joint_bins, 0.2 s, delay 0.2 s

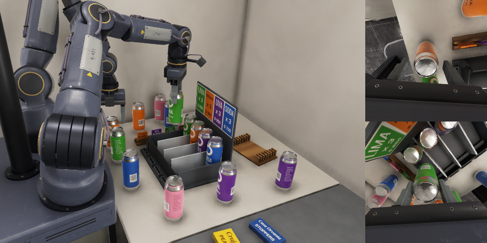R joints -64 73 -67 66 44 79 55, 510 84 1051, 0 1 -100, -73 -69 -1, 52. L joints -14 21 -19 135 -31 27 91, 308 225 945, 0 0 -100, 92 -40 0, 73. Torso joints 590. Base. Camera -62 -770 1467, 52 73 -45, 83 -56 4

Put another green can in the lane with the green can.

133 136 134 129 131 117 126 108 128 128 128 128 128 128 128 169 128 128 128 128
